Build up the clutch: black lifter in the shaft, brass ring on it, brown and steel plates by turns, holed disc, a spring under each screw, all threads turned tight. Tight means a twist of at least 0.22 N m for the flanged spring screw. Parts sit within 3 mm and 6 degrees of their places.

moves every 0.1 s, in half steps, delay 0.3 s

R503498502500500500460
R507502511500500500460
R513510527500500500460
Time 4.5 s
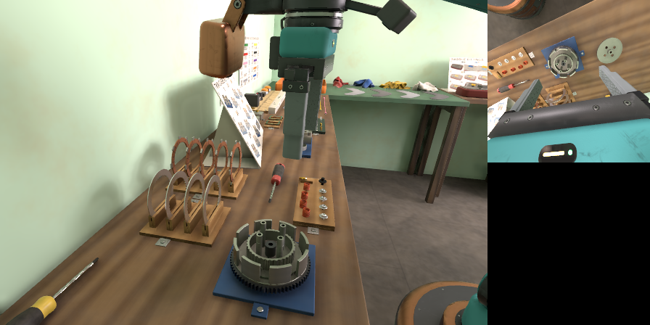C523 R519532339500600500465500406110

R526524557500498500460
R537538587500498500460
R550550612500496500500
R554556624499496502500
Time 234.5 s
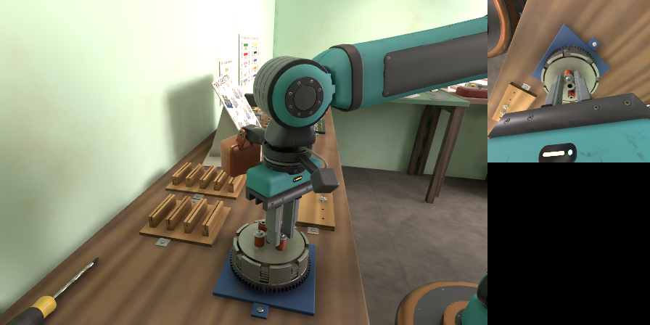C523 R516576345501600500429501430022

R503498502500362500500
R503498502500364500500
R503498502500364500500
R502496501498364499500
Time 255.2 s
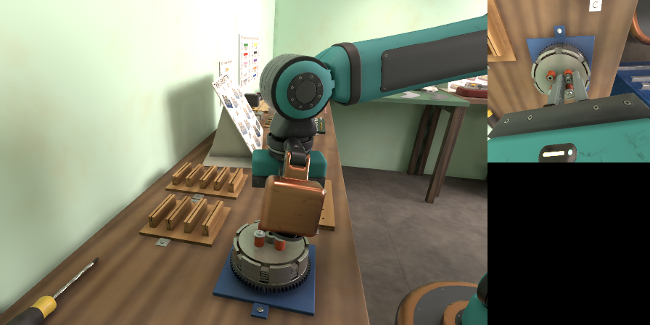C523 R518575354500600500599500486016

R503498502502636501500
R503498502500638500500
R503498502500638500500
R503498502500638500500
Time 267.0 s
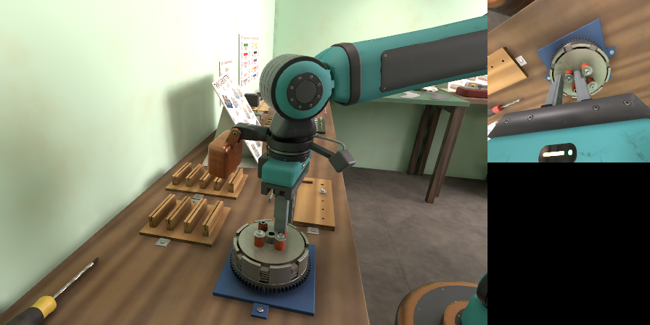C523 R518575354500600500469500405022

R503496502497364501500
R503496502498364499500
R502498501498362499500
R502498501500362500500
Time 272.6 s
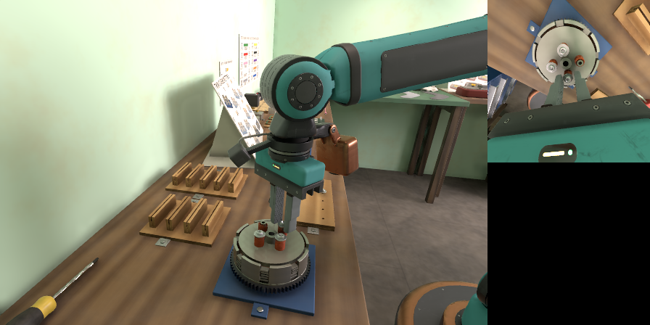C523 R518575354500600500433500574022

R503498502502364501500
R503496502502364501500
R504496500500362500500
R502496501500362500500
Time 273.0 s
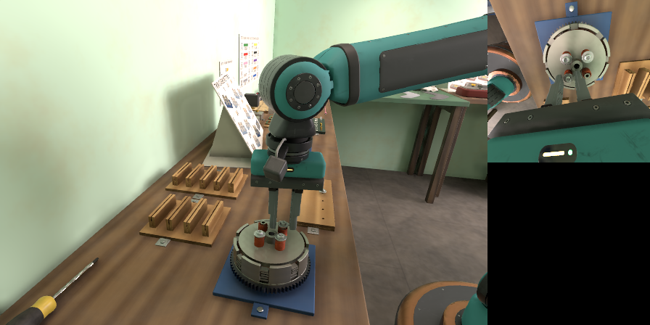C523 R518576354500600500400500500022

R502498501500362500500
R502498501499364502500
R503498502499364502500
R503496502497364501500
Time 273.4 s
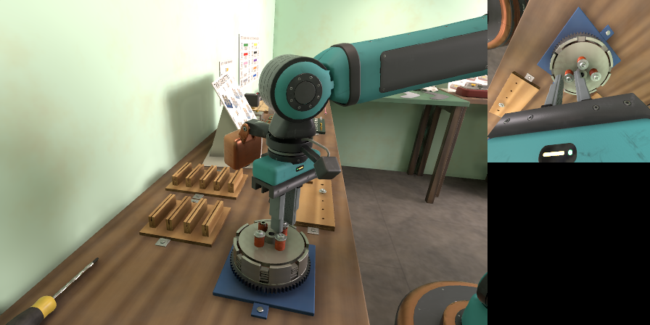C523 R518575354501600500433501425022

R503496502500364500500
R502496501500364500500
R502498501500362500500
R502498501498362499500
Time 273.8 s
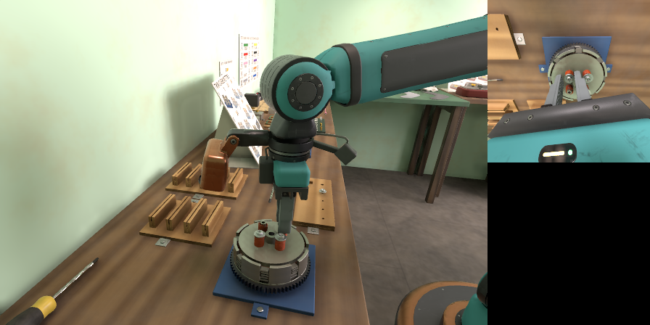C523 R518575354500600500510500401022

R502498501498364499500
R502498501500364500500
R502496501500364500500
R504496500500362500500
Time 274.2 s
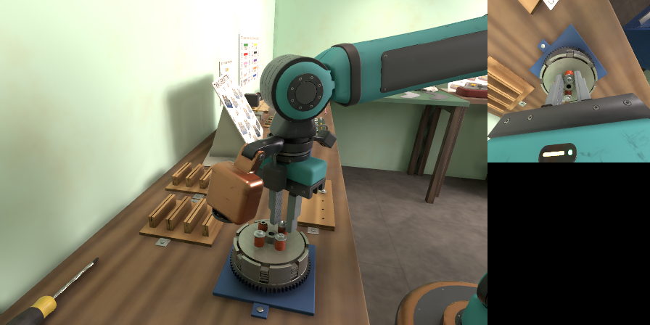C523 R518576354500600500581500441022

R503496502500362500500
R503498502500364500500
R502498501500364500500
R502498501501364498500
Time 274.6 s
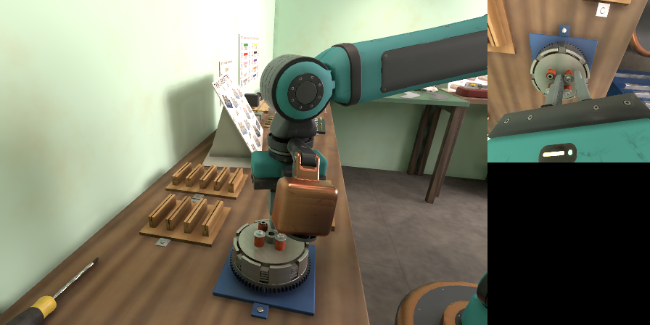C523 R518575354500600500598500520022

R502498501501362498500
R502496501501370498500
R503496499500410500500
R503496499500454500500
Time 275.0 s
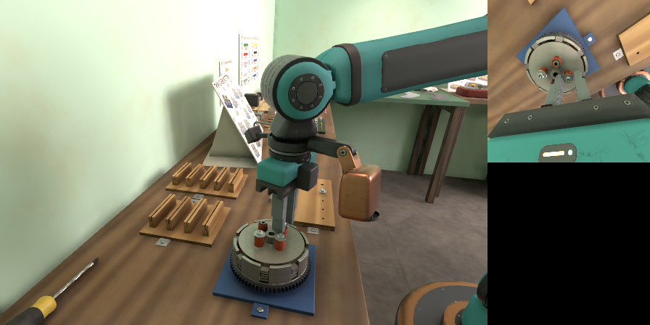C523 R518576354500600500551500586022

hold
hold
hold
R503498502500548500478
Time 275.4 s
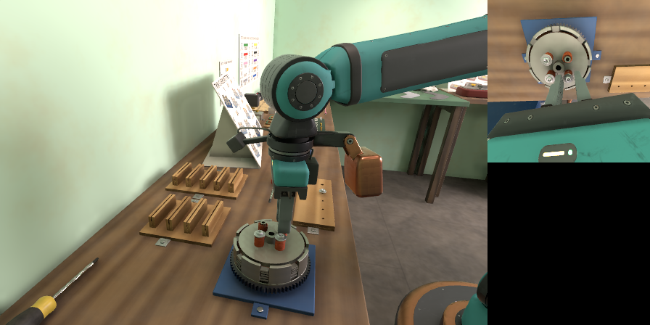C523 R518575354500600500502500600022

R503498502500594500500
R503498502500630500500
R503498502500636500500
R503498502500638500500
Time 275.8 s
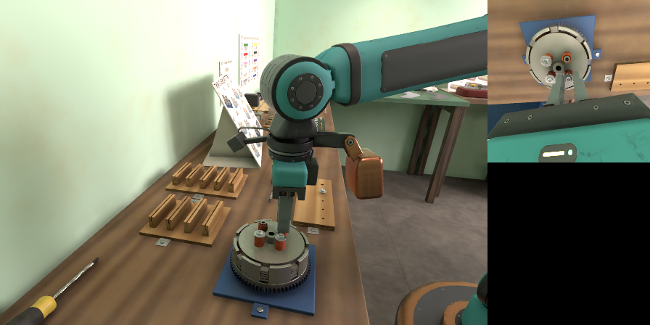C523 R518575354500600500516500599017

R503498502500638500500
R502498504500638500500
R502498504500638500500
R502498504500638500500
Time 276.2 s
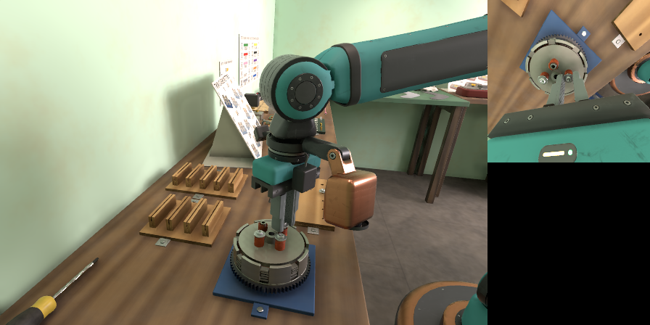C523 R518575354500600500583500556017

R503498502502638501500
R503498502502638501500
R503498502502638501500
R503498502500638500500
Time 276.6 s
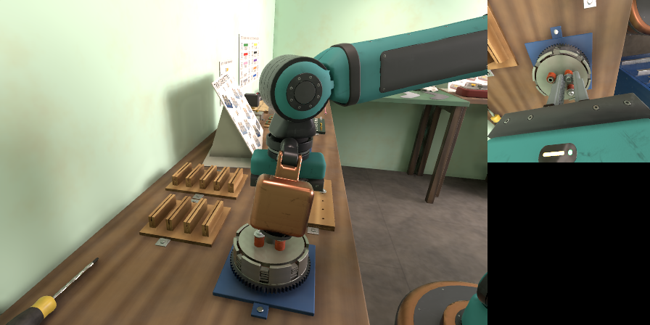C523 R518575354500600500597499476017

R503498502502638501500
R502498504502638501500
R503498502502638501500
R503498502500638500500
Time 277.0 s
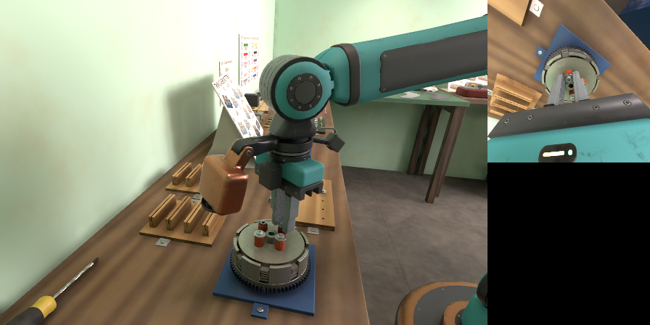C523 R518576354500600500547499412017

R503498502500638500500
R503498502500636500500
R503498502501636498500
R503498502501636498500
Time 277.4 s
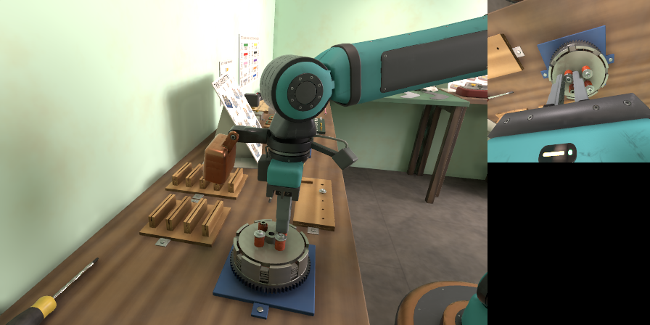C523 R518576354500600499466499406017

R503498502501638498500
R503498502500638500500
R503498502500636500500
R503498502501636498500
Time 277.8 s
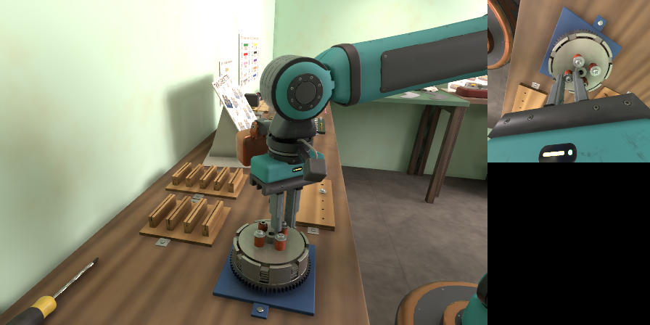C523 R518576354500600500408500462017

R503498502501636498500
R503498502500638500500
R503498502500630500500
R503498502500590500500
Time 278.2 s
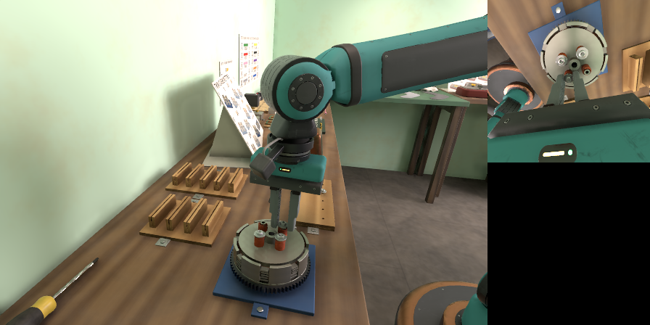C523 R518576354500600500410500543017

R503498502500546500500
hold
hold
hold
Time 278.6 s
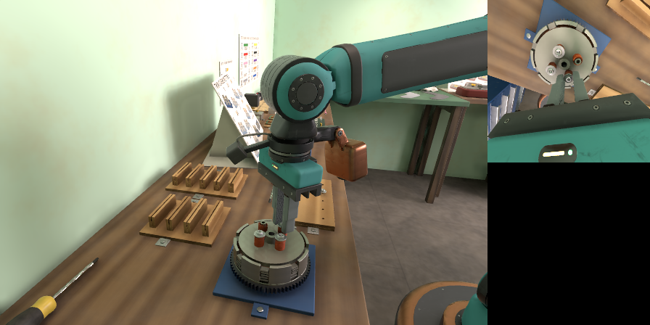C523 R518576354500600500458500591017

R503498502501456498510
R503498502501414498505
R502498501500382500500
R502496501500374500500
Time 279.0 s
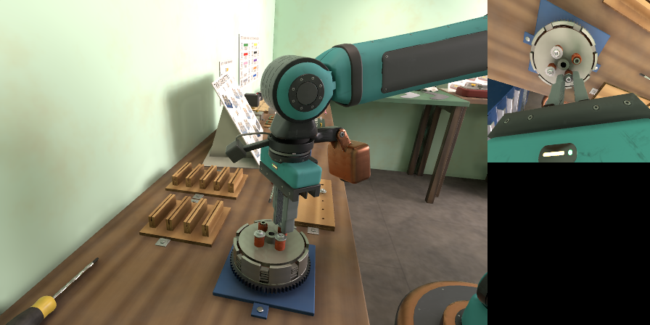C523 R518576354499600500460500592017

R502496501500374500500
R502496501500374500500
R502498501500376500500
R503498502500376500500
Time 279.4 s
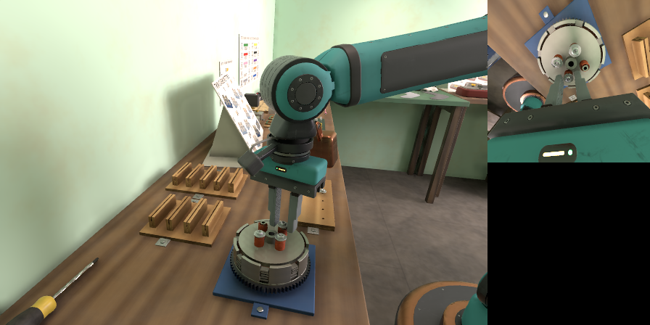C523 R518576354500600500411500546022

R503498502500376500500
R503496502500374500500
R502496501499374502500
R503496499499374502500
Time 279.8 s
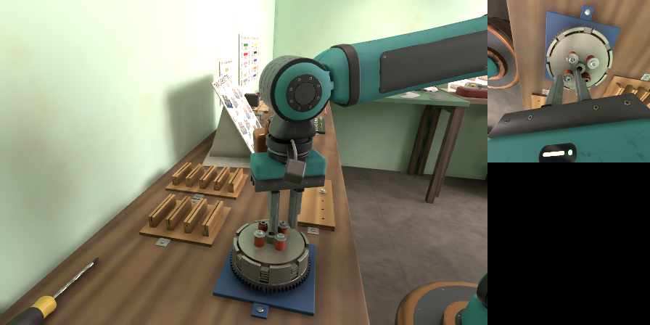C523 R518576354501600500404501472022

R503498499499376502500
R502498501500382500500
R502498501500418500500
R503496502500458500500
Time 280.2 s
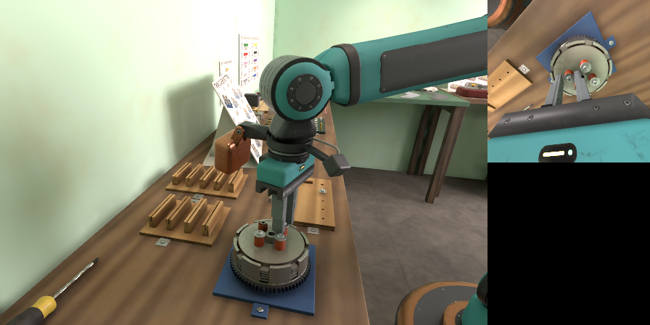C523 R518576354500600500450500413022

R503496502
hold
R502498501
R502498501500508500478
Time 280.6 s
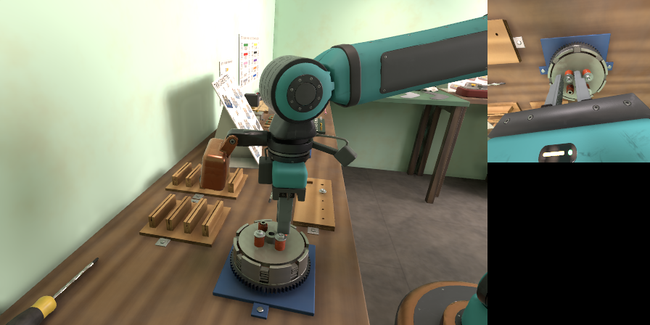C523 R518576354500600500494500400022

R502498501500544500500
R503498502500584500500
R503498502500614500500
R503498502500624500500
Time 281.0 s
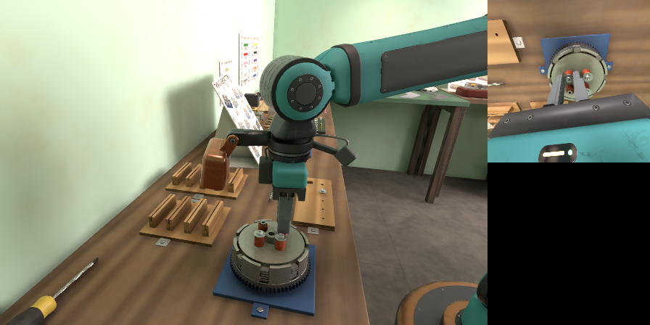C523 R518576354500600500492500400017

R503498502500626500500
R503498502500626500500
R503498502500626500500
R503498502500626500500
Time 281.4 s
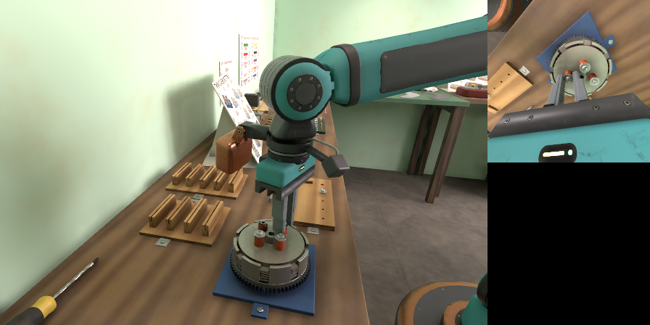C523 R518576354500600500433500426017

R503498502500626500500
R503498502500626500500
R503498502500626500500
R503498502500626500500
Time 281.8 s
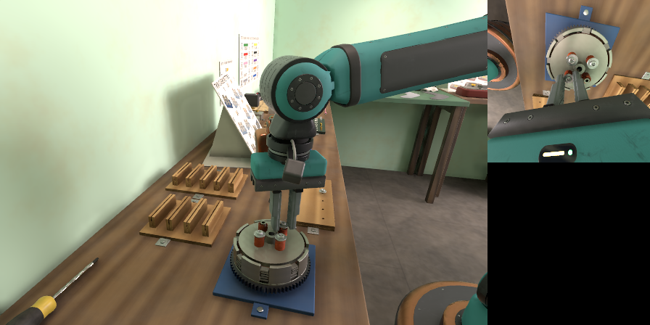C523 R518576354500600500400500493017

R503498502500626500500
R503498502500620500500
R503498502501584498500
R502498501501544498500
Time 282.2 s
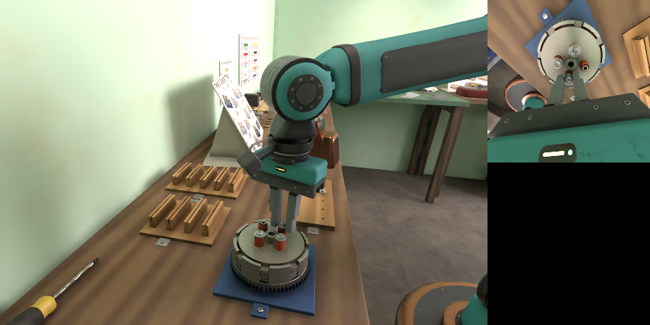C523 R518576354500600500423500564017

hold
hold
hold
R502498501499500502510
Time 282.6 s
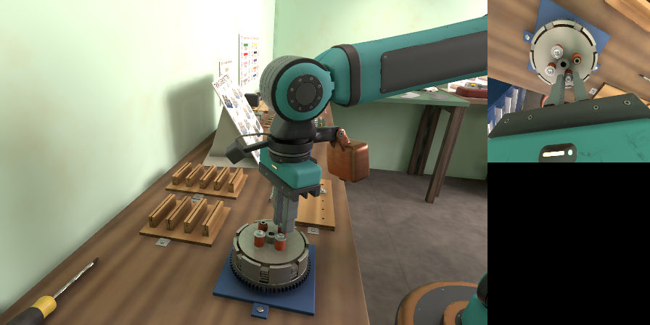C523 R518576354501600500460500591017

R502498501499500502506
hold
hold
R503492502
R503478502
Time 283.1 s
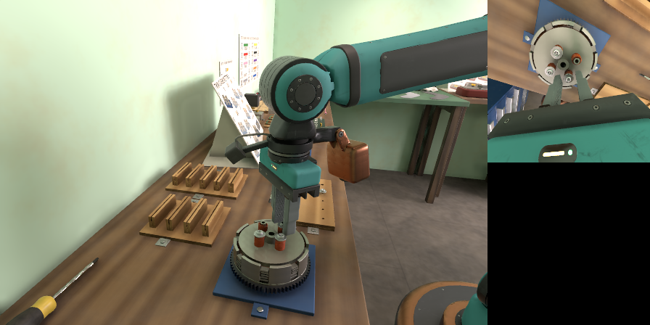C523 R518576354500600500460500592022

R505464508500496500505
R518462528500482500500
R531470553500460500500
R542484572500430500500
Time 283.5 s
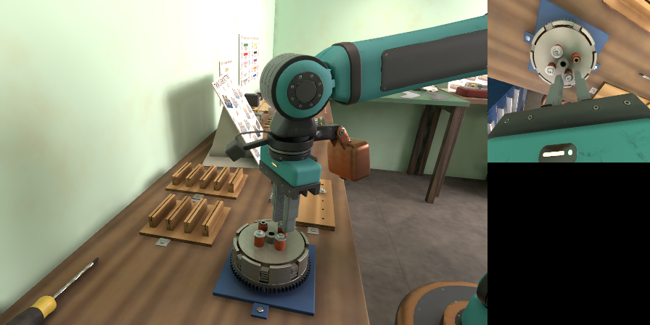C523 R518574354500600500460500592022

R547494579500404500500
R547504579500388500500
R547508579500382500500
R546510577500382500500
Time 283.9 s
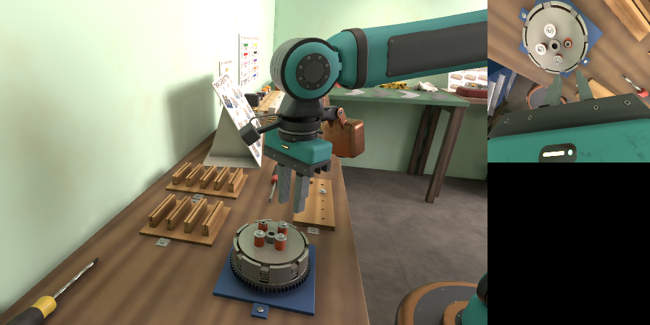C523 R523570363500600500436500577027

R545510578502382501500
R545508578502382501500
R547510579502382501500
R545510578500382500500
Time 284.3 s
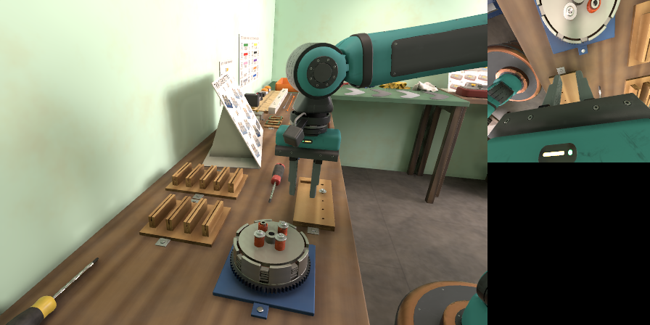C523 R530572376500600499401501517027

R545512578500382500500
R545510578500382500500
R548510578502382501500
R546510577502382501500
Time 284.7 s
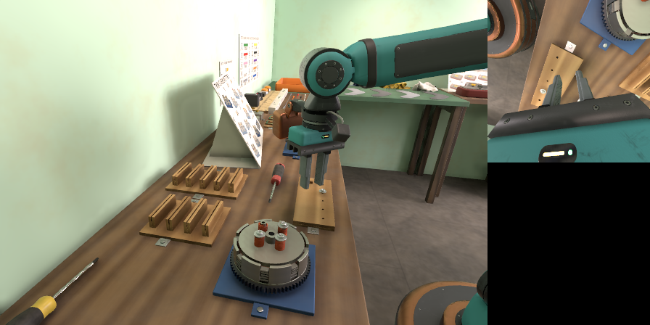C523 R538574390500600500415500448027

R546514577500384500500
R545524578500396500500
R544536577500412500500
R533540556502444501500
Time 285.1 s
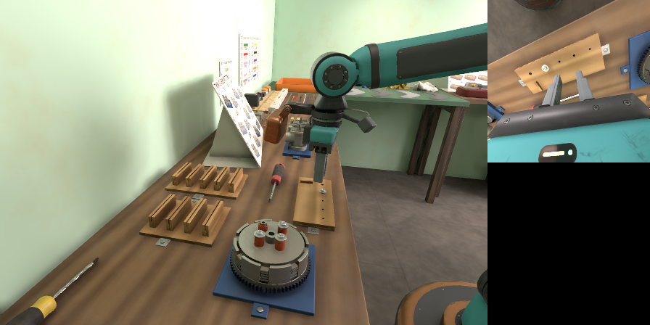C523 R546576404500600500470500404027

R521538530500472500500
R508526510
hold
hold
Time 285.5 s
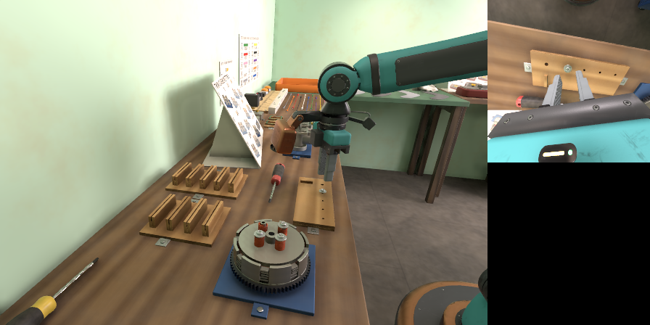C523 R552582416500600500518500402027

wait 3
R501498498
hold
hold
R501498498
hold
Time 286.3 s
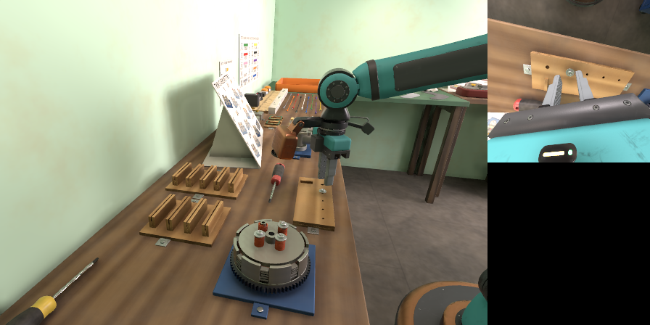C523 R552585416500600500520500402027

hold
R499504497
R498512496
R498524496500498500500
R499532497
R501534498
R503530499500498500500
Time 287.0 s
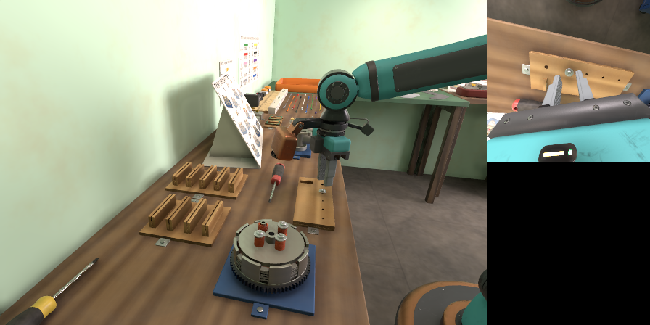C523 R552586416500600500520500402027

hold
R502506501
hold
R502500501502500501472
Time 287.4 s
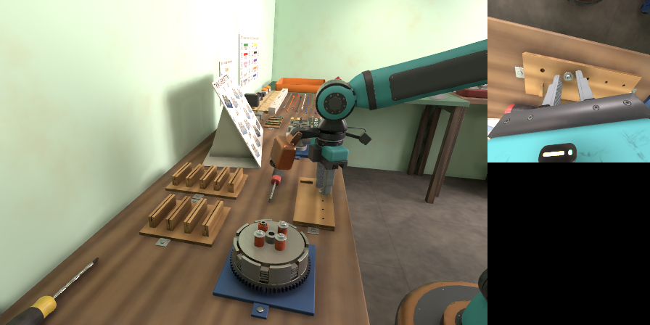C523 R552592416500600500521500402027

R503498499
hold
hold
hold
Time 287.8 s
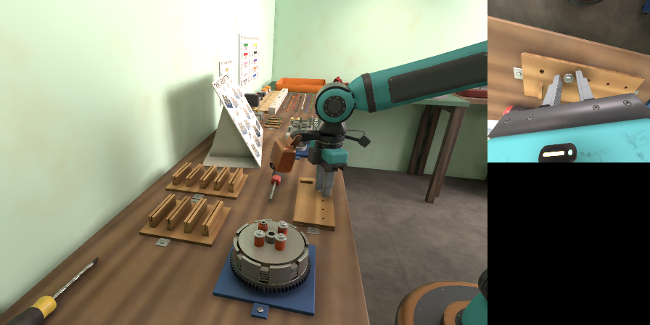C523 R552593416500600500521500402026

hold
R500482500
R501462498
R499440494500498500500
R494430487500492500500
R476436466500468500500
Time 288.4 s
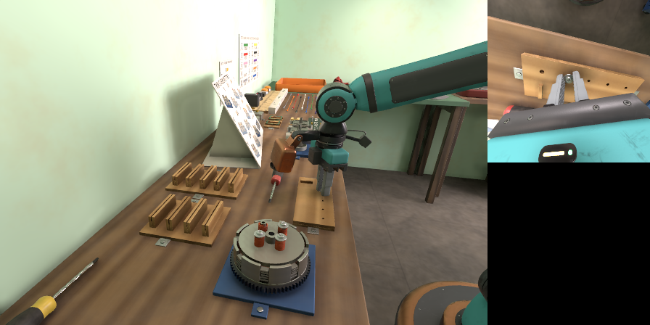C523 R552592416500600501521500402017

R461446445500440500500
R451460429498414499500
R450468426498398499500
R450474426498390499500
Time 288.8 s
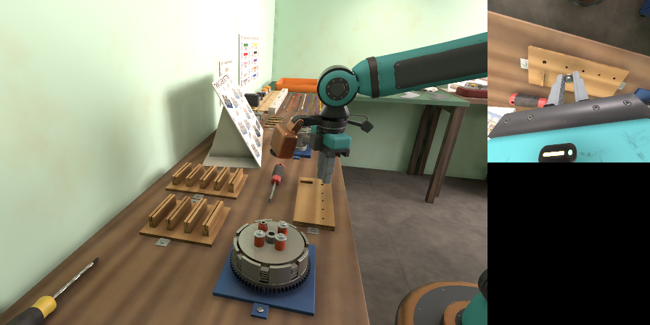C523 R550582414500600501527501404017

R449478427498386499500
R449478427497386501500
R449480427498386499500
R452478427498388499500
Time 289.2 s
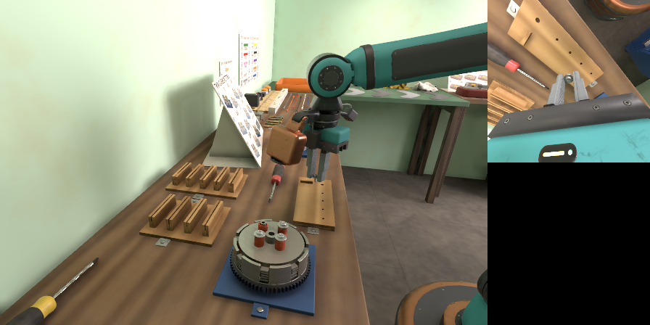C523 R541576401500600501575500434017

R452478427500388500500
R449478427499388502500
R451478429497386501500
R451478429498386499500
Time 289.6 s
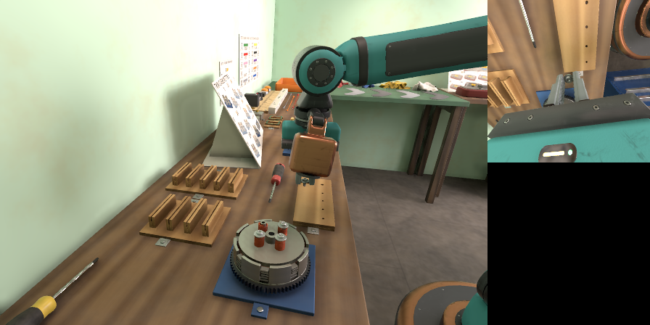C523 R532572388500600501600500498017

R451478429500386500500
R450480426500386500500
R450484426500390500500
R448494425500406500500
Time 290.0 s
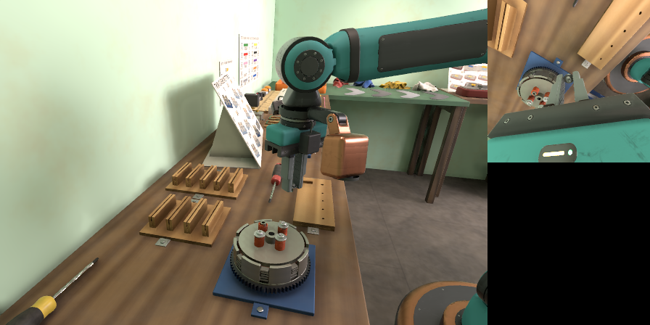C523 R523569375500600500578500562017

R451504429500428500500
R464516449500458500500
R482524472
R497518493
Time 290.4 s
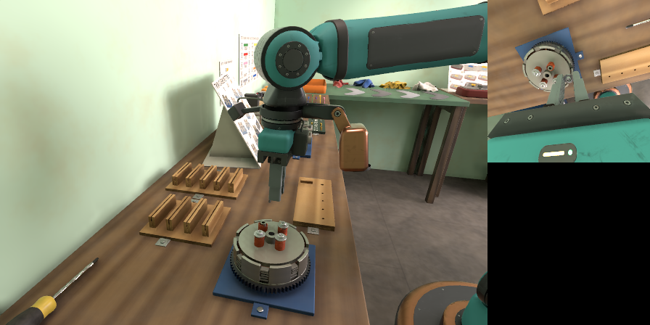C523 R514566362500600500523500597017

hold
hold
hold
R502498501
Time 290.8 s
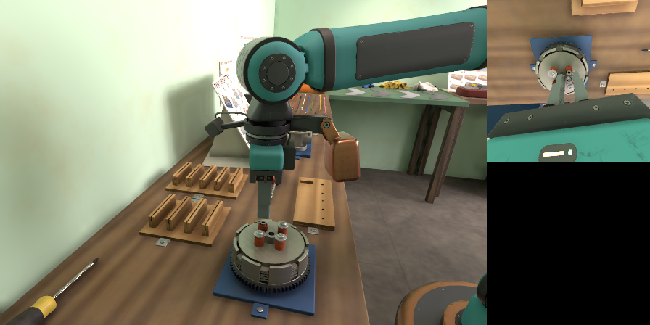C523 R509570355500600501505499600017

hold
R503498502
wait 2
R503500502
R501504503
R502508501
R502510501
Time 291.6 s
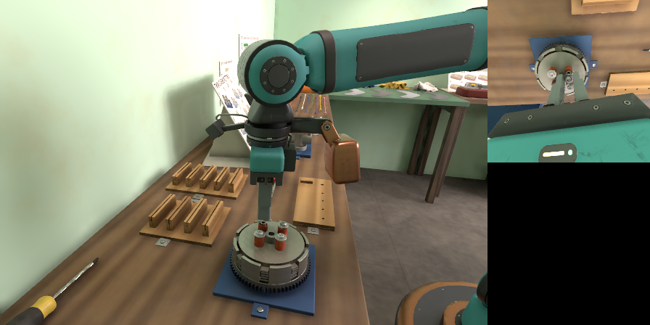C523 R509571355500600501505499600017

R502508501
R502504501
R502502501
R503502502
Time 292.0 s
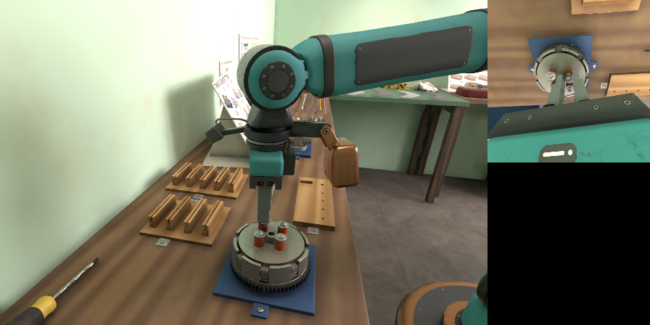C523 R509573356500600501505499600017

R503502502
hold
hold
hold
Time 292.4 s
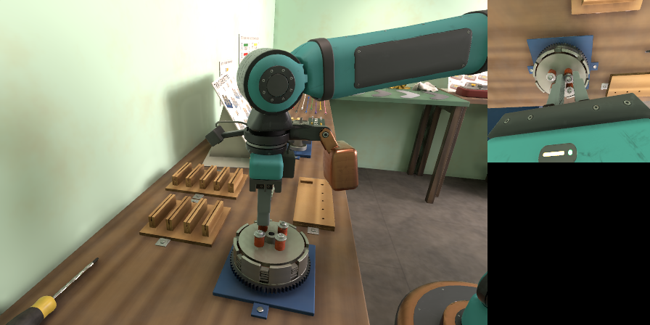C523 R509574356500600501505499600017

R502502501
R502508501500506500500
R502508501499546502500
R502504501499590502500
R503500502499624502500
R503500502500634500500
